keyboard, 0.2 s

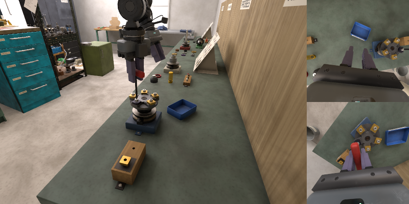R -58 198 516, 0 100 0, 74 0 67, 21. L 32 189 739, 41 87 -28, -57 0 -82, 30. Base. Camera 424, 1 50 87, 100 -1 0

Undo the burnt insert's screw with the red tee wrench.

R> e23 x21
